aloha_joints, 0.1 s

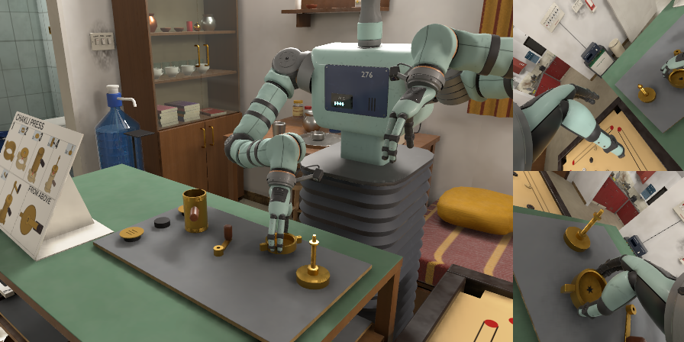R joints 47 15 -49 98 48 -98 74, 473 37 45, -1 0 -100, 93 37 -1, 62, tips 13 2 105, 20 77 106, 5 77 105. L joints 58 88 -32 136 103 -99 96, 409 259 276, 0 0 -100, -100 0 0, 81, tips 13 10 103, 20 -89 104, 5 -89 105. Torso joints 285. Base. Camera 1153 536 494, -73 -61 -32, -64 77 -1
[1.013, 1.528, -0.564, 2.380, 1.803, -1.733, 1.670, 1.00, 0.013, 0.010, 0.103, 0.020, -0.089, 0.104, 0.005, -0.089, 0.105, 0.821, 0.266, -0.862, 1.704, 0.838, -1.706, 1.294, 0.77, 0.013, 0.002, 0.105, 0.020, 0.077, 0.106, 0.005, 0.077, 0.105, 0.285, 0.000, 0.000, 0.000]

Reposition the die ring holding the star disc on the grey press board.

[1.012, 1.527, -0.564, 2.380, 1.802, -1.732, 1.670, 1.00, 0.013, 0.010, 0.103, 0.020, -0.089, 0.104, 0.005, -0.089, 0.105, 0.794, 0.181, -0.832, 1.682, 0.763, -1.974, 1.663, 0.59, 0.015, 0.027, 0.103, 0.019, 0.065, 0.106, 0.005, 0.064, 0.103, 0.285, 0.000, 0.000, 0.000]
